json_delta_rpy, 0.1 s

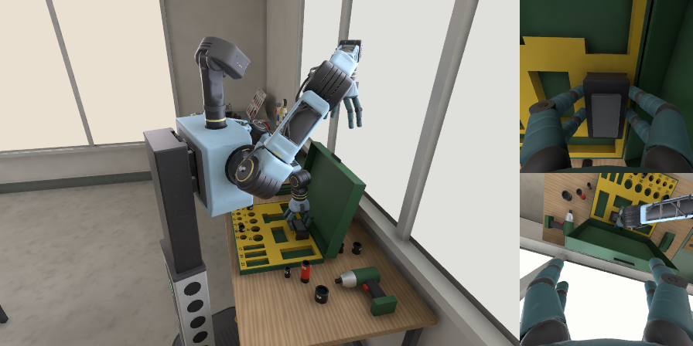R 492 -75 533, 0 0 -100, 0 100 0, 112, tips 19 -66 131, 19 66 131, -19 66 131, -19 -66 131. L 399 13 54, -1 -3 -100, 95 -30 0, 51, tips 18 33 130, 19 -34 131, -19 -34 131, -19 33 131. Base. Camera -221 -790 812, 42 79 -45, 88 -48 -1

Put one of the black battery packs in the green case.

{"left": {"position": {"x": 0.2, "y": 0.0, "z": -1.9}, "grip": 0.33}}
